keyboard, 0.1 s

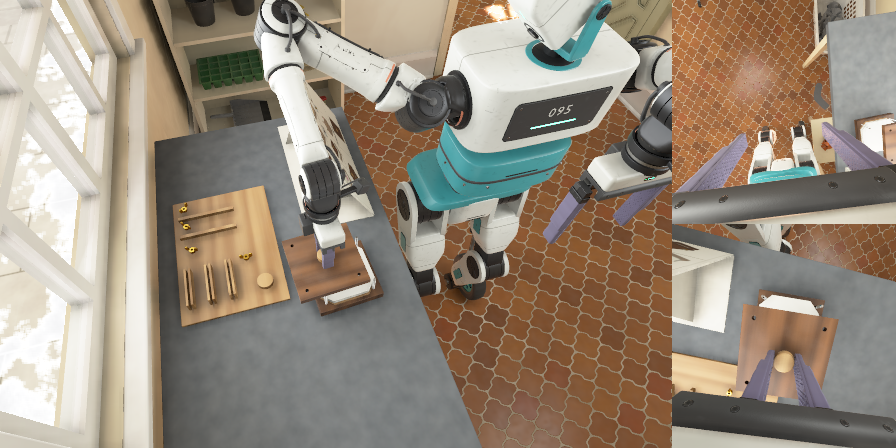R -32 810 469, 0 100 0, 34 0 -94, 33. L 428 604 407, 0 100 0, -97 0 -26, 128. Base. Camera 1769, -1 83 56, 100 1 0

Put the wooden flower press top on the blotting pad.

R> d4 f2 w1 x33
